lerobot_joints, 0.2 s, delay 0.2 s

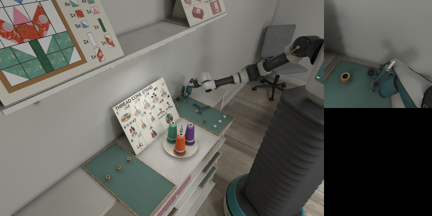R joints 4 42 62 11 -43 80, 407 -654 47, 28 7 -96, 27 -96 1, 14, tips 16 30 124, 24 58 126, 6 60 126, -10 40 66, -22 39 59. Torso joints 458. Base. Camera 1047 504 941, -29 -74 -61, -93 36 1
{"j1.pos": 3.8, "j2.pos": 42.1, "j3.pos": 62.4, "j4.pos": 11.4, "j5.pos": -43.1, "j6.pos": 79.6, "grip.pos": 15, "thumb_x.pos": 15.5, "thumb_y.pos": 29.6, "thumb_z.pos": 124.4, "index_x.pos": 24.0, "index_y.pos": 57.6, "index_z.pos": 125.5, "middle_x.pos": 6.3, "middle_y.pos": 59.7, "middle_z.pos": 125.9, "ring_x.pos": -9.9, "ring_y.pos": 40.2, "ring_z.pos": 65.8, "little_x.pos": -21.5, "little_y.pos": 38.7, "little_z.pos": 59.3, "t1.pos": 457.6, "forward.pos": 0.0, "left.pos": 0.0, "turn_left.pos": 0.0}

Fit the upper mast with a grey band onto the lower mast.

{"j1.pos": 3.8, "j2.pos": 42.1, "j3.pos": 62.4, "j4.pos": 11.4, "j5.pos": -43.1, "j6.pos": 79.6, "grip.pos": 0, "thumb_x.pos": 15.4, "thumb_y.pos": 37.9, "thumb_z.pos": 122.8, "index_x.pos": 22.9, "index_y.pos": 52.9, "index_z.pos": 124.5, "middle_x.pos": 6.3, "middle_y.pos": 55.3, "middle_z.pos": 124.2, "ring_x.pos": -9.9, "ring_y.pos": 40.2, "ring_z.pos": 64.4, "little_x.pos": -20.7, "little_y.pos": 38.7, "little_z.pos": 58.7, "t1.pos": 457.6, "forward.pos": 0.0, "left.pos": -0.1, "turn_left.pos": 0.0}
